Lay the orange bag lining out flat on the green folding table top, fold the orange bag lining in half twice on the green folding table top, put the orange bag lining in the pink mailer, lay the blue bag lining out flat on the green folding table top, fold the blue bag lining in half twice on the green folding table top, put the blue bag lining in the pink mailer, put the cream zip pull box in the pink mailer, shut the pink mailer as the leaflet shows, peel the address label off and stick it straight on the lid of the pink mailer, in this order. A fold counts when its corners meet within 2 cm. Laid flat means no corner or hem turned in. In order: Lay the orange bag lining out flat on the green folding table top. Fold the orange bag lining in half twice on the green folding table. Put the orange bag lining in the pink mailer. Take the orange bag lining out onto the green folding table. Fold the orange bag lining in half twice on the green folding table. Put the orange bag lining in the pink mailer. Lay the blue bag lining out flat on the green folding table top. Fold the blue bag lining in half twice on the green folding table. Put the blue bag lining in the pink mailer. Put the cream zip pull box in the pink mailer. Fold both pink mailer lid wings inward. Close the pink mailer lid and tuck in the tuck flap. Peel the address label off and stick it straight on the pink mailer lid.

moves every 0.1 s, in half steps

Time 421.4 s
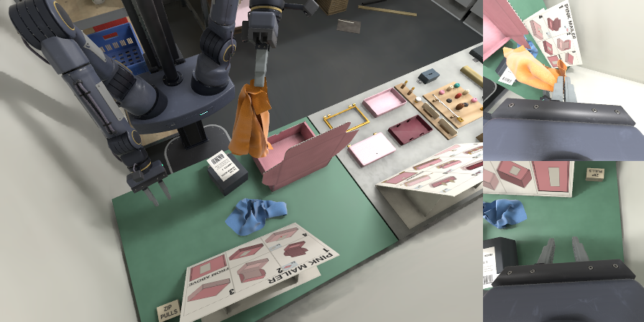C563 R431697313529580448413500451034e391584380 L506603346491570429477429433002e494579462

R478472541485526494500 L417492449490546458500
R482470536485526494500 L421496446490546460500
R490468529485524494500 L420500437488548460500
R496468524486520496500 L422504430486548461500
R499468520486518496500 L424508428485548463500
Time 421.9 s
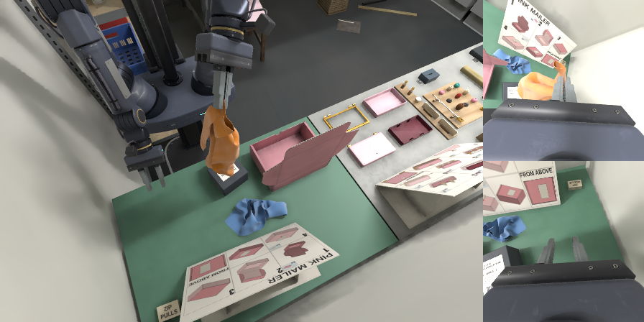C563 R427689321521571433404500471034e397579396 L486603330486568428429442459002e484577449

R501466518484518498500 L426508426485548465500
R503464519484518498500 L423508424483548463500
R504466517486516498496 L422508428483548465500
R504472515488514496500 L420510437483546467500
R504478511490512499500 L421510448482542469500
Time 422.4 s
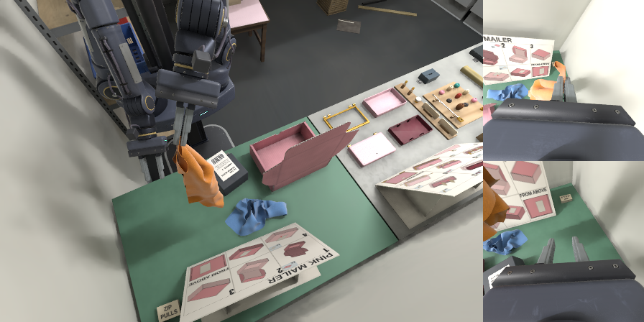C563 R428681325512562422401500485034e406580413 L466606311475564428406466502002e479581431

R507484505492508499506 L421510460484538473500e476514458
R510486503494506499500 L420510466484538475500
R508490503494504499500 L420510470483536477500
R508490503496504499500 L422512470483536477500
R508492503496504499500 L419512472483536477500
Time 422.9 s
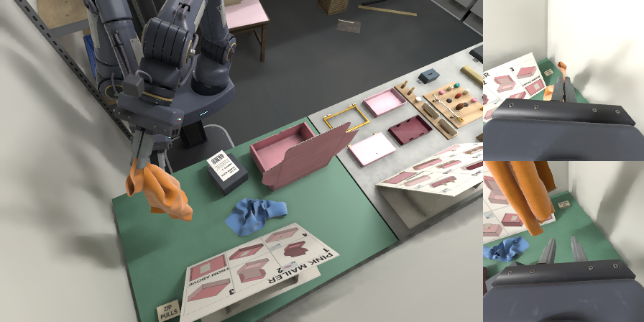C563 R430678326508557418400501491030e413582421 L445610301465561429407490537002e473585420

R508490503496504499500 L419512472484536475500
R508492503496504499500 L425510473483532477500
R508492503496504499500 L433510476485530481500
L459504488492518489500
R502496502 L486500498
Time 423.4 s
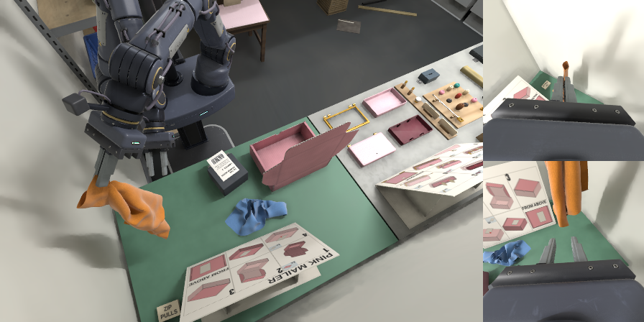C563 R432676326505555416400501494030e418585426 L428613294458559432420512559002e469590410

hold
hold
hold
hold
R500500502
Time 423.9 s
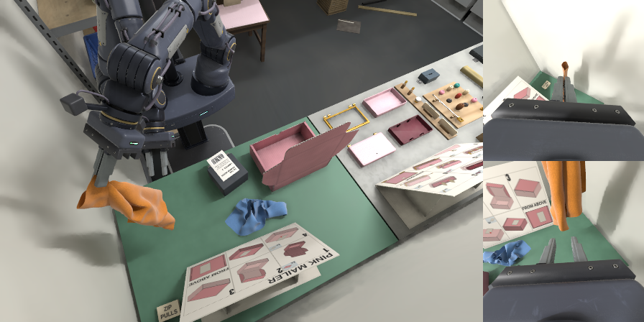C563 R432676326505555416400501494030e418585427 L428613294458559432421512560002e469591410

hold
hold
hold
hold
hold
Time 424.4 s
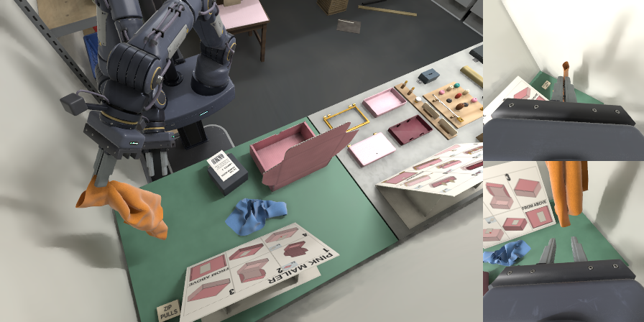C563 R432676326505555416400501494030e418585426 L428613294458559432420512559002e469591410

hold
hold
hold
hold
hold
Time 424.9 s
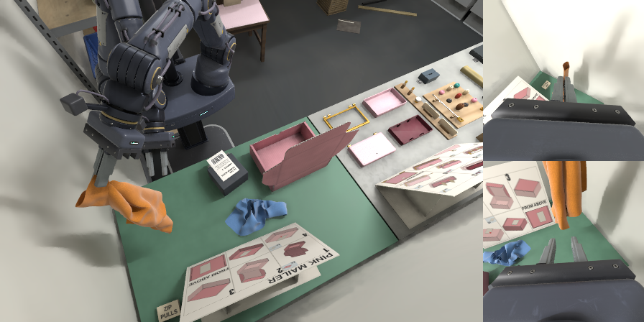C563 R432676326505555416400501494030e418585426 L428613294458559432420512559002e469591410

hold
hold
hold
hold
hold
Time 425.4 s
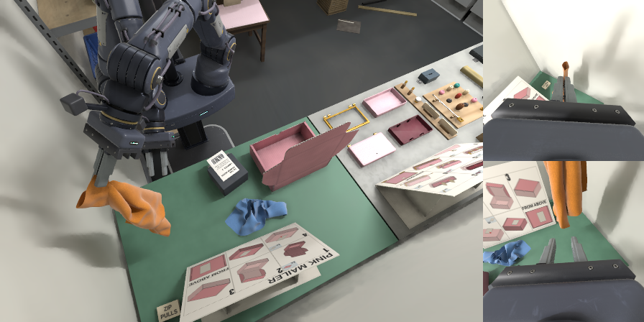C563 R432676326505555416400501494030e418585426 L428613294458559432420512559002e469591410

hold
hold
hold
R494520497492496501500
R492538489484490500500
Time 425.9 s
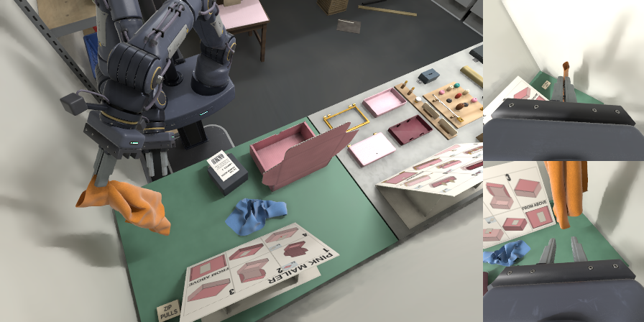C563 R431678326506553415400500493030e417584422 L428612294458559431420512559002e469591410

R493550483476484496500
R496554483475480494500 L498500502500502500500
R496560485473478494500
R496560485475478494500
R496556487477480494500
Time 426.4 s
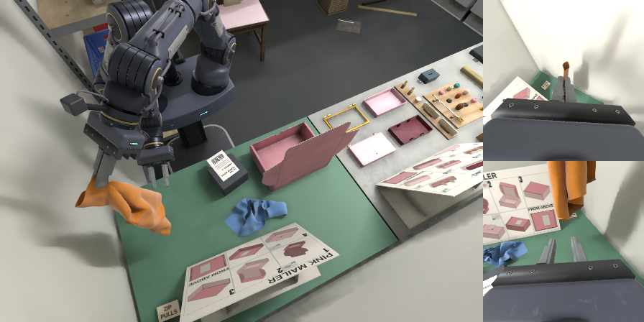C563 R430692321522533408403501477030e434598390 L428613294457559432421512560002e469591410

R495546491481484495500
R496526497
R498506500496496499500
hold
hold
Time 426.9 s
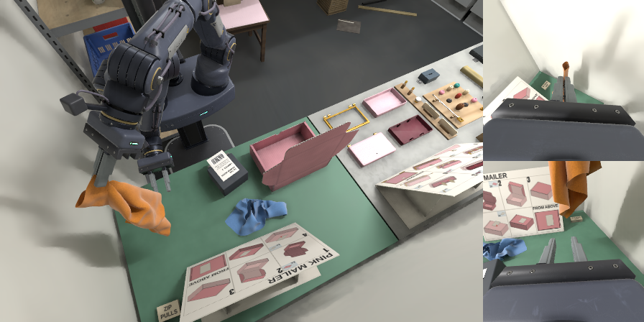C563 R429699320529525408405501470030e443613379 L428613294457559432421512560002e469590410

hold
hold
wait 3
R496496501
R474490496512502504500 L503498507
R449484492525502508500 L504500513
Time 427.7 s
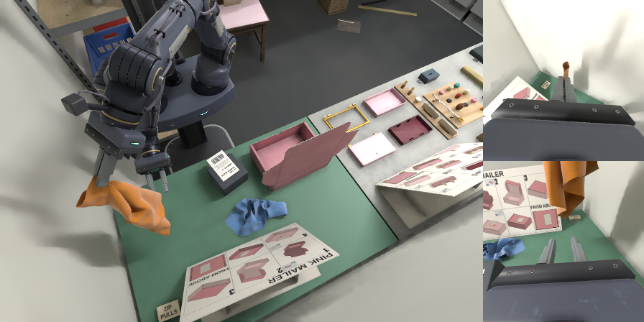C563 R426697319528530409404500471030e441610379 L429613294457559432421512560002e469590410

R430480492535502509500 L504502517502500498500
R425478491537502510500e365392522 L504504517
R421476490539502512500e346398540 L506504515504500499500
R422476492539502512500 L507504521
R424478493539502512500 L508508542506502499500
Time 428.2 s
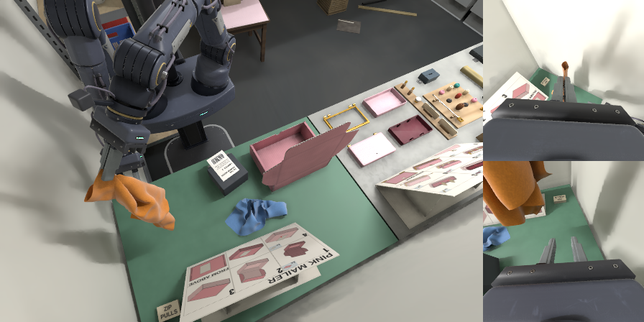C563 R406692316523560423404501472030e405584385 L430614298458561433421511560002e470588413

R434482496533504509500 L506514568509502497500
R458486498521502507500 L504518594511502496500
R484492502510502503500 L504522610513502496500
R498496502 L503526616513502496500e519468588
L500528617515502494500
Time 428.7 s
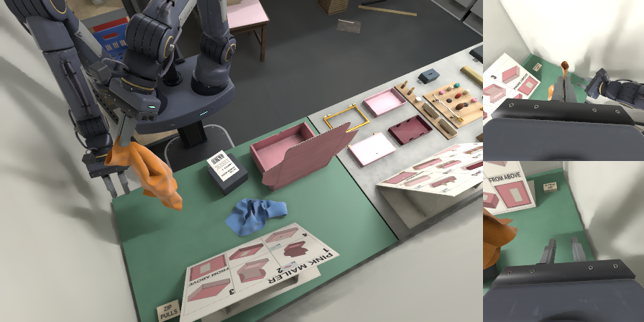C563 R399690315519571432404501474030e384579392 L430620324458569440422507563002e476580432

L491534616519502495500
L485540613521502493500
L475548612526504492500
L468550604527504492500
L464556606529504492500
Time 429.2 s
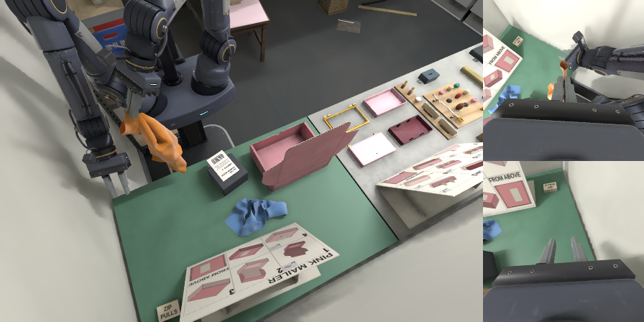C563 R399690315519571432404501474030e385579392 L424632352462582457424499565002e479577447

L464558604527504492500
L467562596525504494500
L474570579521504493500
L484582550515502494500e482500497
L495590519
